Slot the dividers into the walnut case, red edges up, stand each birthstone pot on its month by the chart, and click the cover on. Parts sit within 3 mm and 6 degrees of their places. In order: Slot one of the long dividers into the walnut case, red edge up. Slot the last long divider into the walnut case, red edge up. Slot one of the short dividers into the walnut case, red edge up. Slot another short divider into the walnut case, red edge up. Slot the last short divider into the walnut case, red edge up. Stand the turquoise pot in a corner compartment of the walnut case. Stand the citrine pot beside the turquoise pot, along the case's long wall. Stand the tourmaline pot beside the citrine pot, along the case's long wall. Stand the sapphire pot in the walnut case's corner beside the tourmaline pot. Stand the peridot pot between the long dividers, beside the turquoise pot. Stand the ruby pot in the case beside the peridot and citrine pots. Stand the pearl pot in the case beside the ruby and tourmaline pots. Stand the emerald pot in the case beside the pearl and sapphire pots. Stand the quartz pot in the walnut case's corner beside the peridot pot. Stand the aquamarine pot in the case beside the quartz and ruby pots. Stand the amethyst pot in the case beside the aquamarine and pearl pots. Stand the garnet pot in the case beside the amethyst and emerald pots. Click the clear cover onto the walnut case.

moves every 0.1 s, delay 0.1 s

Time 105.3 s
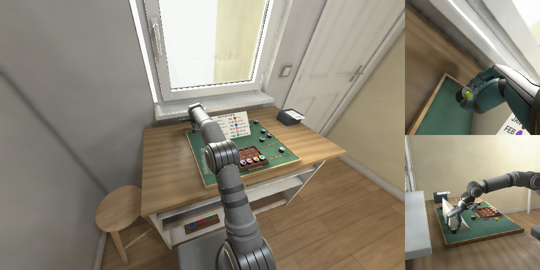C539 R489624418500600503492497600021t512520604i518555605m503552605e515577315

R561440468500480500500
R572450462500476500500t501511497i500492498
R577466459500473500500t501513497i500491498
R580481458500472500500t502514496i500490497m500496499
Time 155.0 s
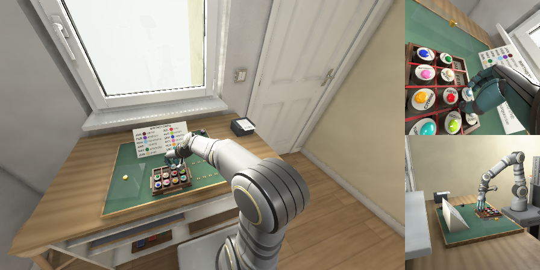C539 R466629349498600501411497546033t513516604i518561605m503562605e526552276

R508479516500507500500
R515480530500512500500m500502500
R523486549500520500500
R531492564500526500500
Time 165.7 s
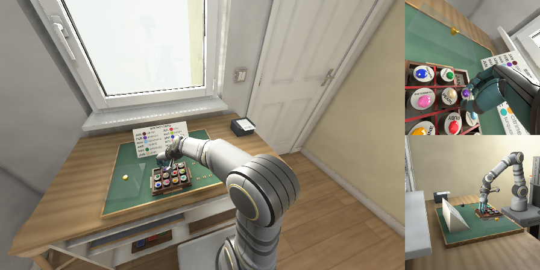C539 R457630347497600501411497546021t512519604i518555606m503552605e525552278

Rt500499500i501502500m500502500
Rt500498500i500502500m500503500
Rt500495500i500506499m500507500
Ri499506499m500507500
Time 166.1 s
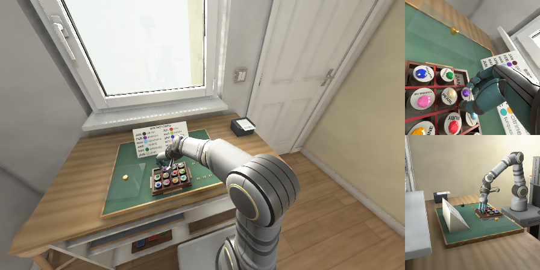C539 R457630347497600501411497546026t512518604i519558606m503555605e525552278

Rt501495500i499504499
Ri499501500
hold
hold
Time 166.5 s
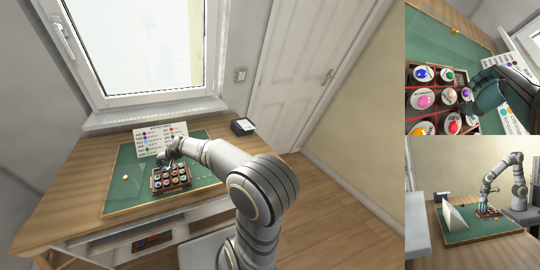C539 R457630347497600501411497546036t513513604i518562605m503561605e525552278

Rt501499501
Rt501500501
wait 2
R500497501t500501500
R500494501
R502488502
R505484504t500499500i500502500m500503501
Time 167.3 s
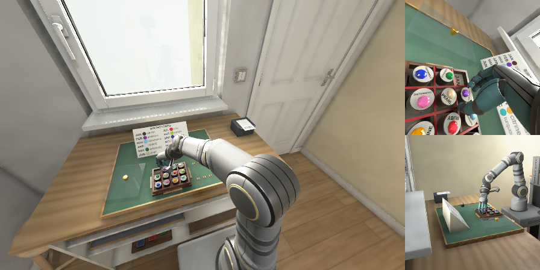C539 R457629347498600501411497546036t513513605i518562605m503561605e525552278

R515484510t500501500
R527488518
R544492530
R557496539
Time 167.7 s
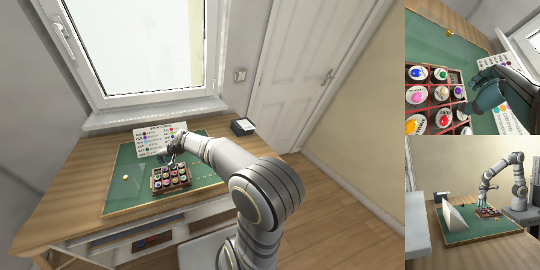C539 R462625350497600501411497546037t513514605i518564605m503564606e526552277

R568498546
R573500549
R576501551
R577503551
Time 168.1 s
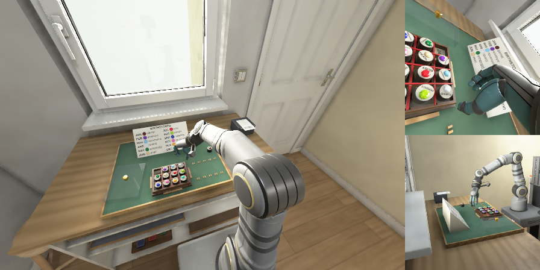C539 R482624364497600501411497546037t513514605i518564605m503564606e528553284

R572507548
R565511543
R550512533
R536510523
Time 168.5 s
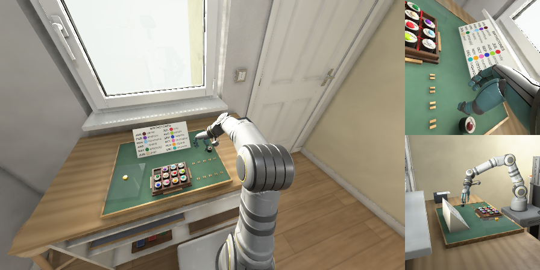C539 R501626377497600501411497546037t513514605i518564605m503564606e531556293

R520506513
R510503507
hold
R501501501
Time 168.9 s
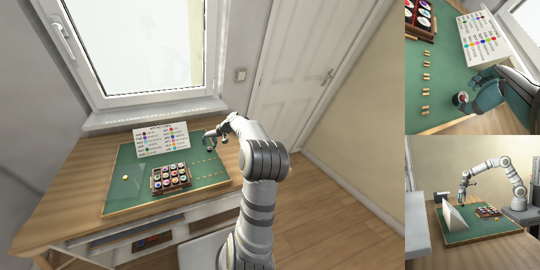C539 R510628383497600501411497546037t513514605i518564605m503564606e534559299

hold
hold
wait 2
R500502501
R500506501
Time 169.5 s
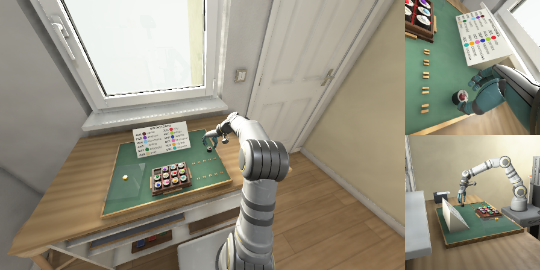C539 R510628383497600501411497546037t513514605i518564605m503564606e534559299

R500510501
R500512500
R501511500
R501509501t500504500i500497500m500496500
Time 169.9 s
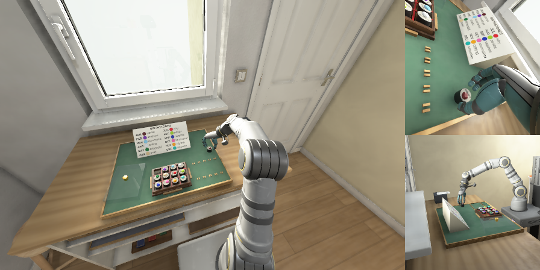C539 R510632383497600501411497546037t513514605i518564605m503564606e534560300

R501506501t500506500i500495500m500494500
Rt500506500i500495500m500494500
R500501500t500506500i500495500m500494500
Rt500505500i500495500m500494500
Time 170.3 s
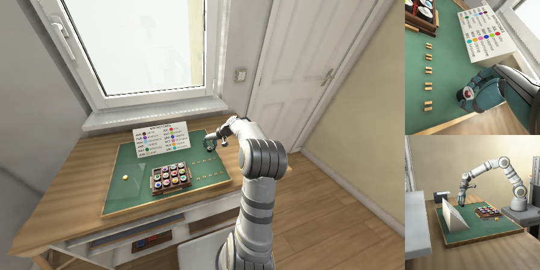C539 R510633384497600501411497546026t513520605i518559605m503558606e534560300

Rt499501500i500499500m500494500
Rt500502499i500499499m500498499
Rt500508498i500495499m501498499
Rt501514496i500492498m501497498
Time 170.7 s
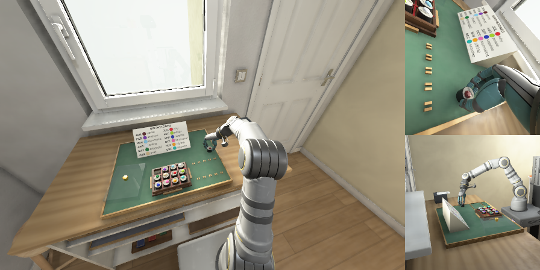C539 R510633383497600501411497546023t513521605i518558605m503555606e534560300

Rt501515496i499491498m500496498
Rm500495498
R499497499
R495493497t501514496
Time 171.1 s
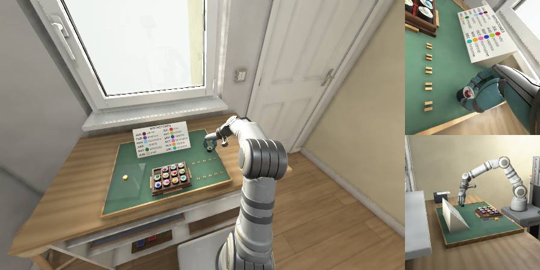C539 R510633383497600501411497546021t513522604i517557605m503554605e534560300

R485486491i500490497
R472479483t501515496
R455474472
R441471462
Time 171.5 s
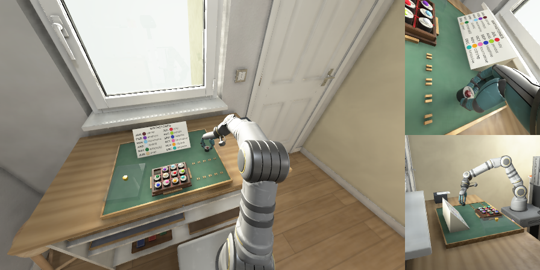C539 R503628379497600501411497546021t513522604i518557605m503554605e532557295

R430474455
R424478451
R421486450499500500500
R421492449
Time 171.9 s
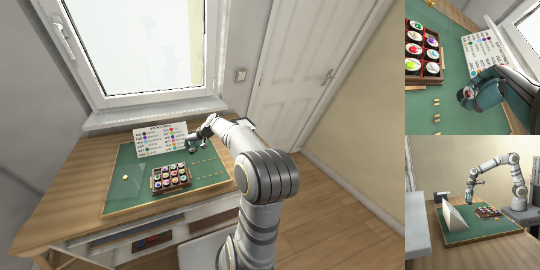C539 R484621367498600501412497547021t513522604i518557605m503554605e529554285

R422496450
R425499452
R435502458
R448506466
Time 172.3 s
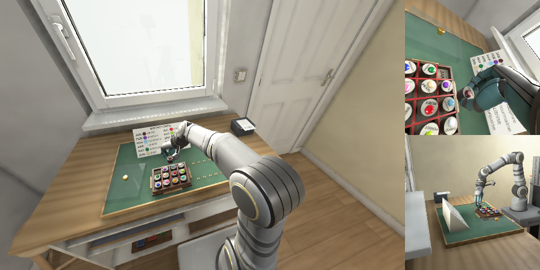C539 R458620350498600501412498547021t513522604i518557605m503554605e525552277

R465511478
R480515487
R491514494
R497512498
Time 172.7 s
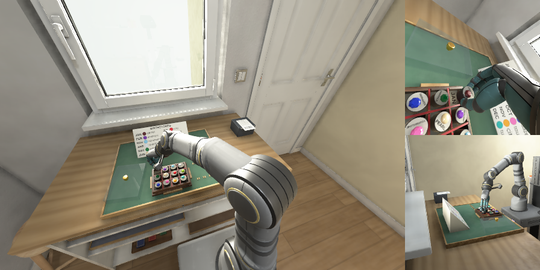C539 R449624344498600501412498547021t513522604i518557605m503554605e524552278

hold
hold
hold
hold
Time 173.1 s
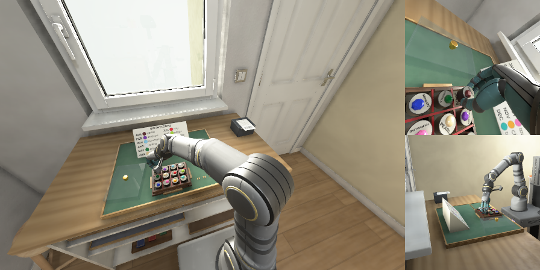C539 R448626343498600501412498547021t513522604i518557605m503554605e523553279

hold
R501501501t502516496
R501503500
R502506500
R501509500
R501509501
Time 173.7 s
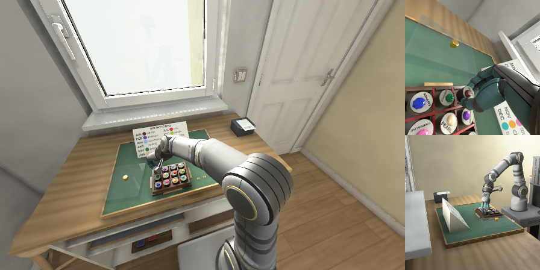C539 R449627343498600501412498547021t513522605i518557605m503554605e523553279

R501508501
R501506501
Rt502512497i500492498m500496498
Rt500504499i500497499m500499499
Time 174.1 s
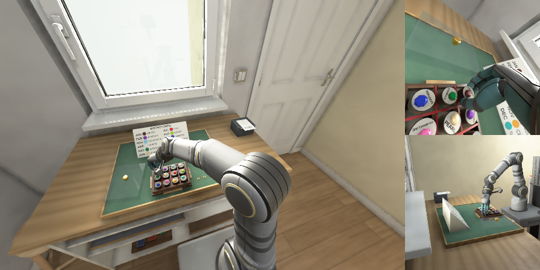C539 R449630343498600501412498547021t513522605i518557605m503554605e523553280

Rt500499500i500501500m500501500
Rt500499500i500501500m500502500
Rt500499500i500502500m500502500
Rt500498500i500502500m500503500
Rt500496500i500504500m500504500
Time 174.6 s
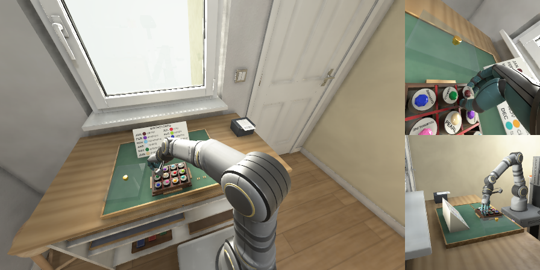C539 R449630343498600501412498547025t513520605i518559605m503556605e523553280

Rm500504500
Ri500501500m500503500
hold
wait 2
R500497500
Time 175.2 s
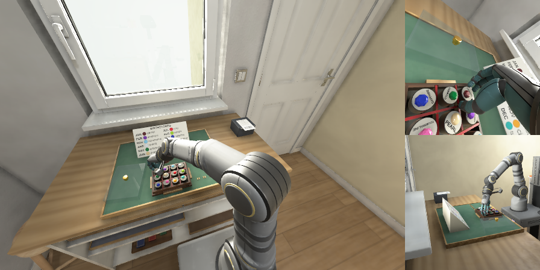C539 R449630343498600501412498547033t513517605i518562605m503561605e523553280

R500494500
R499487500
R496481499500501500500t500501500i499499500
R486477495500502500500
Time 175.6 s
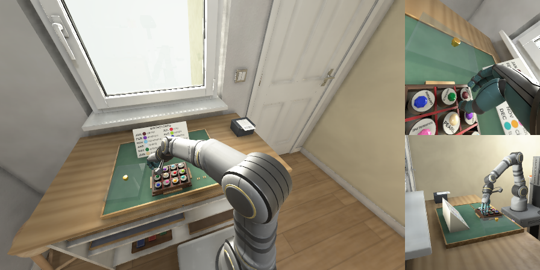C539 R449628343498600501412498547033t513517605i518562605m503561605e523553280

R474478490500504500500i500499500
R456483483500506500500
R443489478500509500500
R437494476501509500500
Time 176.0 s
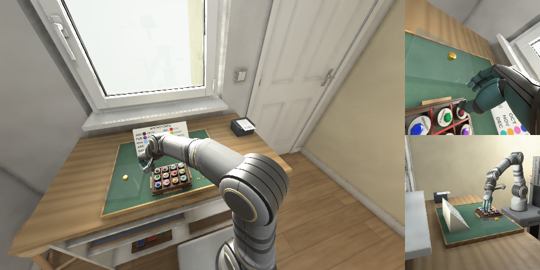C539 R437621339499600501414498551031t513517605i518561605m503561605e520553280

R439497476501509501500
R451499481501508501500
R465499486
R480499493500504501500
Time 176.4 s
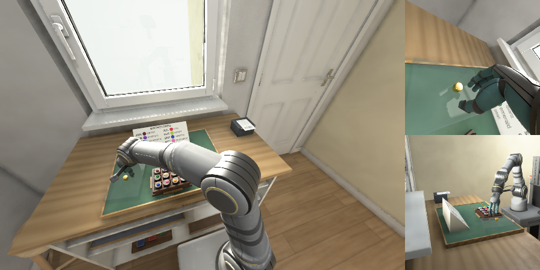C539 R421621332499600502419498559031t513517605i518561605m503561605e512556283

hold
R497500499
hold
hold
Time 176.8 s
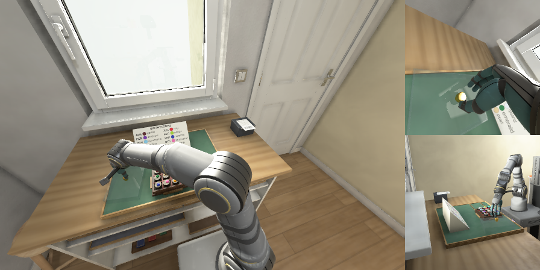C539 R418621331498600502420498560031t513517605i518561605m503561605e511556284

hold
R501503501
R502507501500499500500
R502512501
R502514501
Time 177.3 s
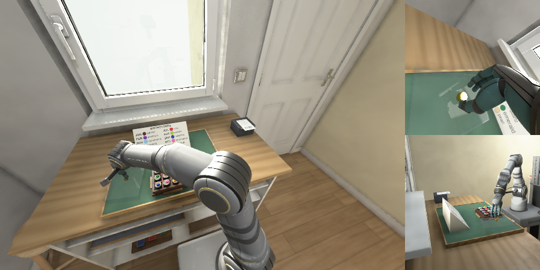C539 R419623331498600502420497560031t513517605i518561605m503561605e511557284

R501514500
R501511500t499503500i500498500m500497500
R501507500t499506500i500495500m500495500
hold
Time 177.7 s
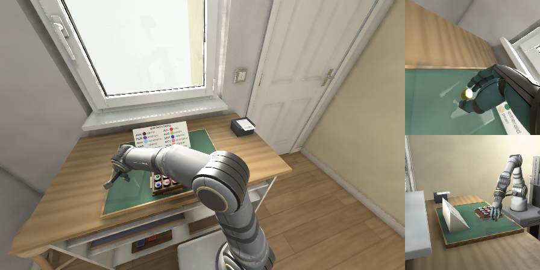C539 R419626331498600502420497559026t513520605i518559605m503559605e510557284

Rt500505500i500495500m500495500
Rt500505500i500495500m500495500
Rt500505500i500495500m500495500
R500500501t500505500i500499500m500495500
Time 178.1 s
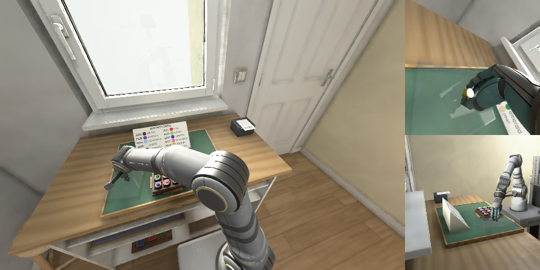C539 R419627331498600502420497559016t512525605i518554606m503553605e510557284

Rt500500499i500501500m500495500
Rt500503499i500498500m500499500
Rt501510497i499493498m501498499
Rt502517495i499490497m501497498
Rm500496498
R501498500i500491497
R502492501500501500500t501515495i500490497m500495498
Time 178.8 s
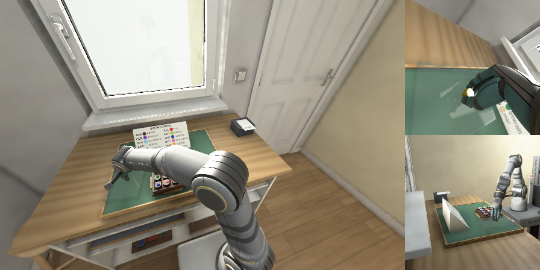C539 R419627331498600502420498559012t513527605i518553605m503551605e510557284

R505484501500503500500
R512469502500510500500t501516495
R521459503500518500500t502516495
R533459505500529501500t502517494i498488496
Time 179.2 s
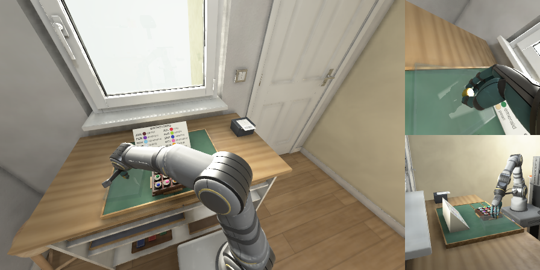C539 R421620332499600502425498566012t512528604i519553606m503551605e512555281

R544467507500539500500t503518493i498487495m501494497
R553480508500546500500t503519493
R557489509500551500500i499486495
R559495510500552500500
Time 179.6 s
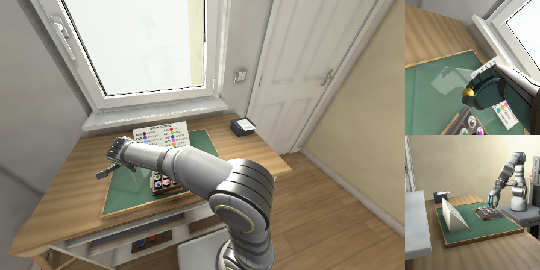C539 R436612334499600502460498591012t513528604i518553605m504551605e518553275

R560498510501553500500
R559499510501552500500
R557499509501551499500
R550501508500544499500
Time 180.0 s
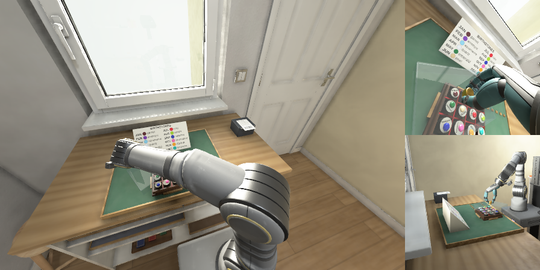C539 R453612337500600503514498599012t513528604i518553605m504551605e521552273

R541503507500536499500
R528508505500524499500
R517512503500514499500
hold
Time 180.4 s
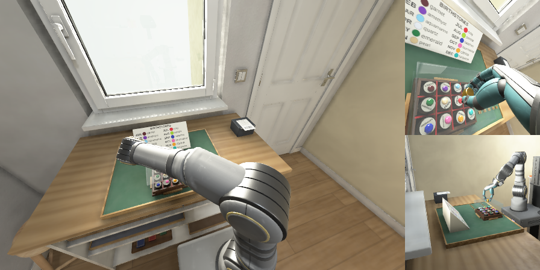C539 R463613338501600503543497590012t513528604i518553605m504551605e521552273

R504506501500503500500
hold
hold
hold
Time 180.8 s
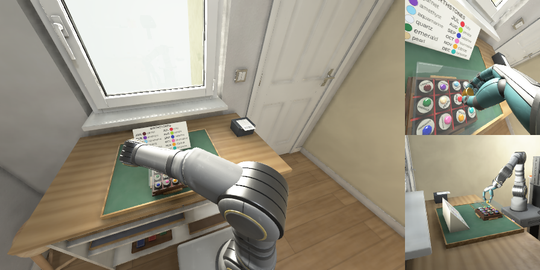C539 R465615339501600503547497588012t513528604i518553605m504551605e520552274

R500501500
R500504500
R500508500499501501500
R500510500
R500510501
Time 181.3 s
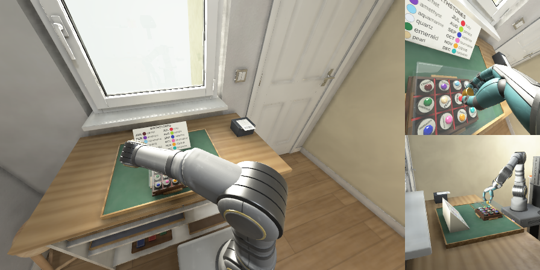C539 R464616338501600503547497588012t513528604i518553605m504551605e520552274

R500508501
hold
hold
hold
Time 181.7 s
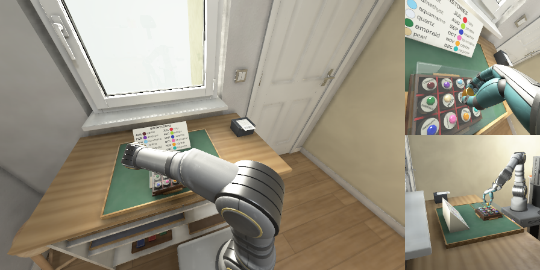C539 R464619338501600502548498588012t513528604i518553605m504551605e519553275

R501500500
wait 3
R501500501500501500500
R501501501
R501503501
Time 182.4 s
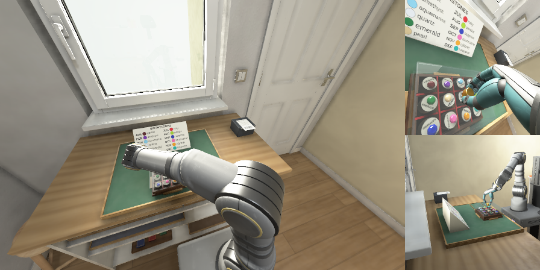C539 R464620338501600502548498588012t513528604i518553605m504551605e519553275

R501504500
R501506500
R501507500501500501500
R501507500
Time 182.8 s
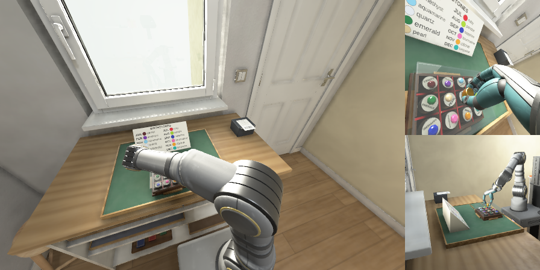C539 R464621338501600502548498587012t513528604i518553605m504551605e519553275

R501507501
R500505501500500500500
hold
hold
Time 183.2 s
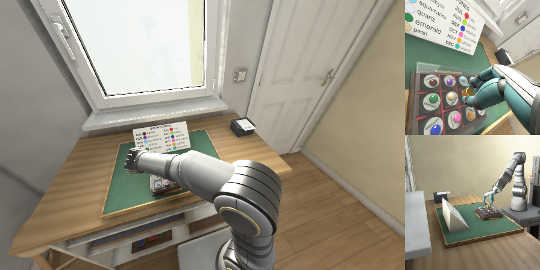C539 R464623338500600503548498587012t513528604i518553605m504551605e519553275

R501499500
hold
hold
hold
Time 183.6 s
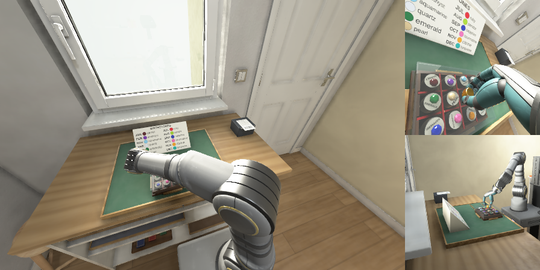C539 R464624338500600503548498587012t513528604i518553605m504551605e519553275

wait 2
R501501501
R501503501
R500505501
R500506501
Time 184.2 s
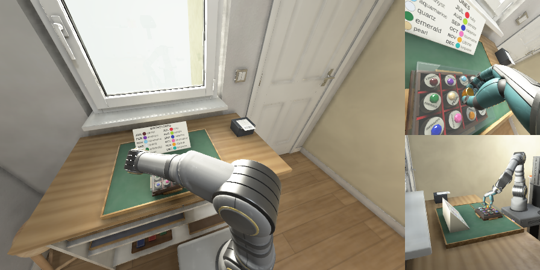C539 R464624338500600503548498587012t513528604i518553605m504551605e518553275

R500508501
R501510501499499500500
R501512501
R501514501
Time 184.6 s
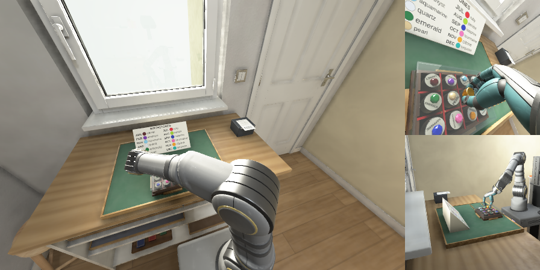C539 R464625339500600503548497588011t513528604i518553605m504550604e518553276

R500515501499500499500
hold
hold
hold
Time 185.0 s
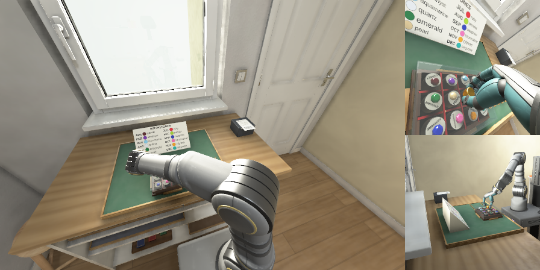C539 R464625339500600503548497588011t513527604i518553605m504550604e518553276

R501511501
R501509501
R501504501
R501500501
R501497501
R501496501
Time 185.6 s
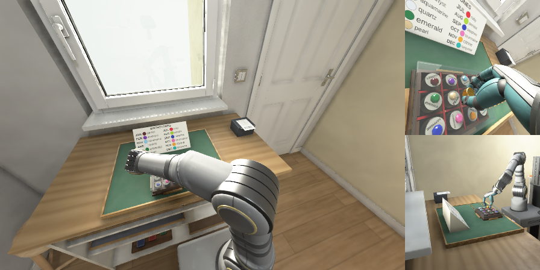C539 R464625339500600502548498588012t513527604i518553605m504550604e518553276

hold
hold
hold
R500497500
hold
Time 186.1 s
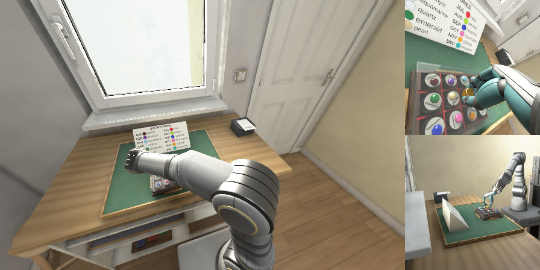C539 R464624339501600502548498588012t513527604i518553605m504551605e518553275

R500498500
R501500500
R501502501t501515495i499490497m500495498
Rt500505498i500497499m500498499
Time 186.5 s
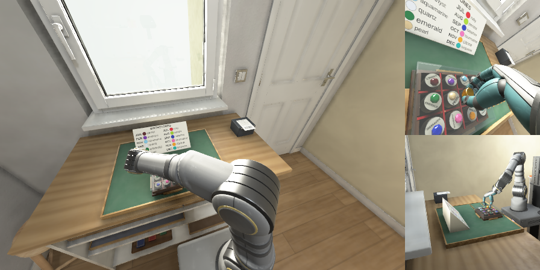C539 R464624338501600502548498588012t513527604i518553605m504551605e518553275

Rt500499500i500501500m500501500
Rt500499500i500501500m500502500
Rt500499500i500502500m500502500
Rt500498500i500502500m500503500
Rt500494500i500506500m500506500
Rt500494500i500505500m500506500
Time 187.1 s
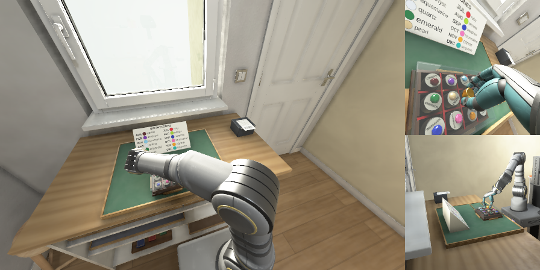C539 R464625339501600502548498588021t513523605i518557606m503555605e518553276

Rt500496500i500503500
hold
R501499500t500499500i500501500m500502501
R501494500t500493500i500506500m500507501
R501487500t500488500i500512500m500513500
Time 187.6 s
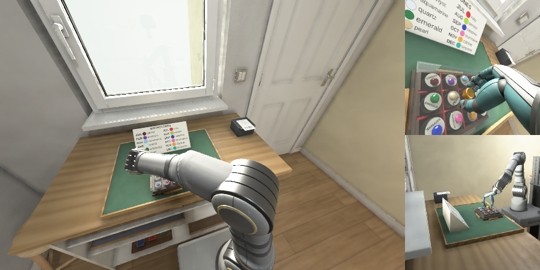C539 R464624338501600502548498588031t512518605i518562606m503561606e518553276

R501475498t500485500i500514500m500514500
R502464494
R505455484
R508451474
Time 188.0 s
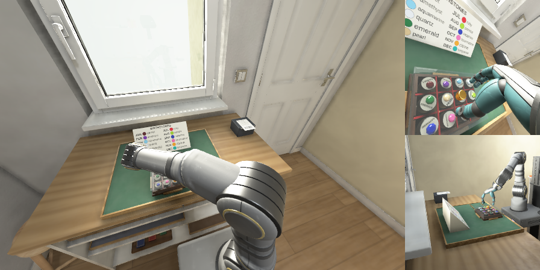C539 R465615337500600502548498588059t512504605i518575606m503575606e521552273

R511453465
R513459461
R512471466
R509482474
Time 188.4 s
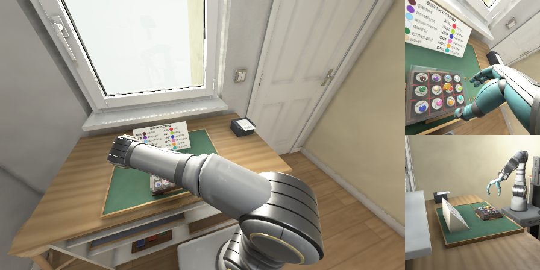C539 R468603327500600503548498588060t512503605i518576606m503575606e527551268

R505491485
hold
hold
hold
